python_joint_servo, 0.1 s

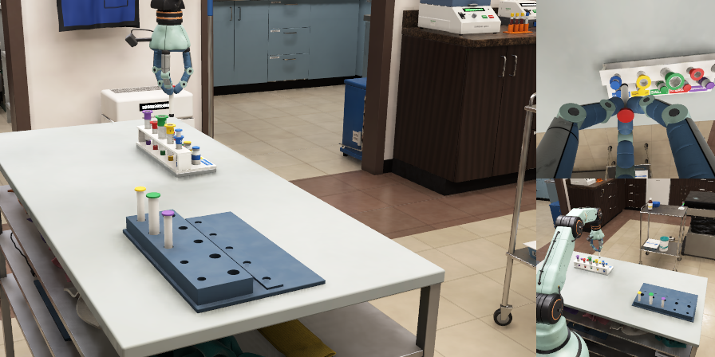R joints -11 46 54 -1 75 -43, 633 128 204, 0 0 -100, 58 82 0, 6, tips 0 -11 145, 9 5 146, -10 6 145. Torso joints 302. Base. Camera 16 -1487 540, 46 84 -31, 88 -47 2
arm.servo_j([-0.200, 0.804, 0.935, -0.023, 1.301, -0.748])
arm.gripper.move(0.006)
arm.move_thumb(0.000, -0.011, 0.145)
arm.move_index(0.009, 0.005, 0.146)
arm.move_middle(-0.010, 0.006, 0.145)
torso.move(0.302)
base.move(0.000, 0.000, 0.000)

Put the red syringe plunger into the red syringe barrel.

arm.servo_j([-0.208, 0.815, 0.916, -0.020, 1.306, -0.741])
arm.gripper.move(0.000)
arm.move_thumb(0.000, -0.005, 0.142)
arm.move_index(0.000, 0.000, 0.141)
arm.move_middle(-0.001, 0.000, 0.140)
